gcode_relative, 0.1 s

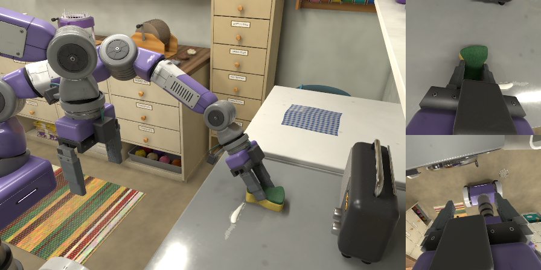R 424 66 199, 0 0 -100, 0 -100 0, 94. L 688 345 27, 62 -15 -77, -19 -98 4, 39. Camera 793 -295 553, -34 80 -50, 92 40 0

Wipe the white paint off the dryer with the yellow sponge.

T2 G91 G1 X-9.8 Y-0.8 Z-0.6 A0.0 B0.0 C0.0 S37.4
